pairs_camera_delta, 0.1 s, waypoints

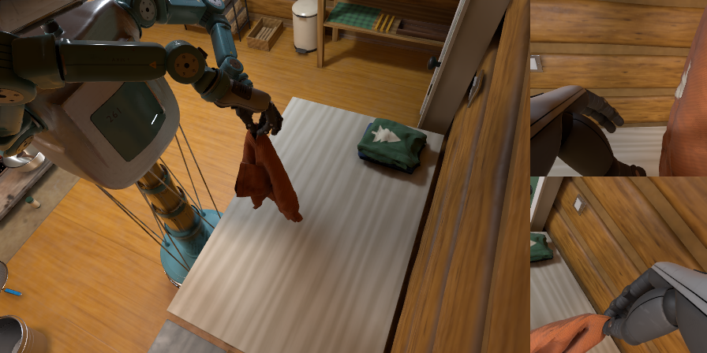R -16 -108 773, 12 55 83, 99 1 -16, 0, tips 15 38 125, 22 51 126, 6 52 126. L -8 -142 1102, 6 98 16, -94 0 35, 60, tips 15 -9 124, 21 -84 125, 4 -85 125. Base. Camera 1223, -11 -55 -83

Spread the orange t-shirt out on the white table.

R: position x=+10 y=+12 z=-9 rotation rx=-0.4 ry=+7.9 rz=+7.5 thumb thumb_x=+5 thumb_y=+37 thumb_z=-19 index index_x=-4 index_y=-24 index_z=-13 middle middle_x=-1 middle_y=-12 middle_z=-7 | L: position x=+1 y=+39 z=-14 rotation rx=-9.7 ry=-5.6 rz=-2.9 grip=+1 thumb thumb_x=+0 thumb_y=-1 thumb_z=+0 index index_x=+0 index_y=+0 index_z=+0 middle middle_x=+0 middle_y=+0 middle_z=+0 | base forward=+0 left=+1 turn_left=+0.0
